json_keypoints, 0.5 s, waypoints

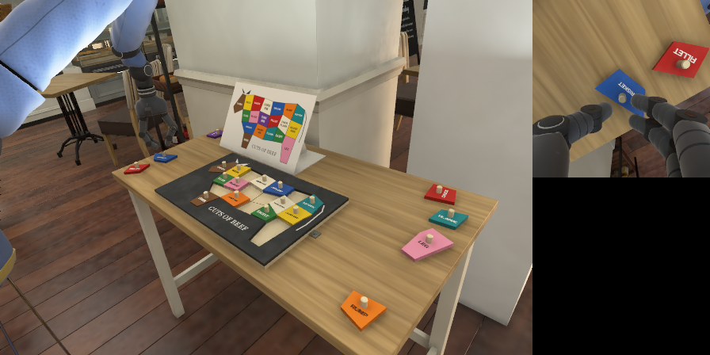R 723 -397 67, -1 -1 -100, -7 100 -1, 23, tips 0 -23 177, 15 22 178, -15 22 178. Base. Camera -459 -751 529, 87 -2 -49, -8 -99 -10
{"arm": {"points": [724.7, -396.0, 187.3, 724.8, -418.1, 67.4, 721.7, -375.7, 67.1], "thumb": [0.0, -23.2, 176.6], "index": [15.2, 22.1, 178.5], "middle": [-15.2, 21.6, 178.4]}, "base": [0.0, 0.0, 0.000]}

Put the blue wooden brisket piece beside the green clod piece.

{"arm": {"points": [724.9, -394.8, 175.7, 725.8, -416.4, 55.7, 722.8, -373.9, 55.6], "index": [15.2, 22.2, 178.4], "middle": [-15.2, 21.1, 178.3]}, "base": [0.0, 0.0, 0.001]}
